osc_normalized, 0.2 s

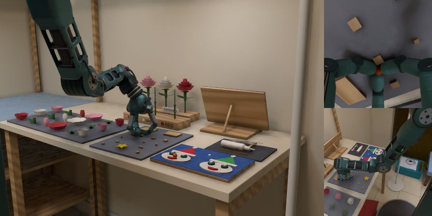R 479 174 7, 0 0 -100, -72 70 0, 9, tips 0 -12 136, 12 7 136, -10 6 136. Base. Camera -219 -875 387, 59 78 -21, 79 -61 -2

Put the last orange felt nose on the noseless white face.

[-0.001, 0.000, 0.046, 0.000, 0.000, 0.000, 1.00, 0.000, 0.000, 0.000, 0.000, 0.000, 0.000, 0.000, 0.000, 0.000, 0.000, 0.000, 0.000]
